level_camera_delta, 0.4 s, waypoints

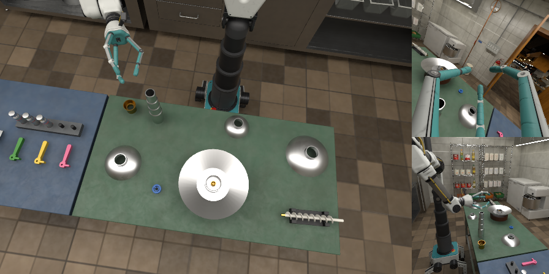R -236 721 489, 26 7 -96, -97 -1 -26, 52, tips 0 -33 199, 28 16 200, -28 16 200. Base. Camera 1105, 4 93 35, 100 -5 0

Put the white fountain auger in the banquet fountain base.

R500500500500500500501t500500500i500501499m500501499 B496617514
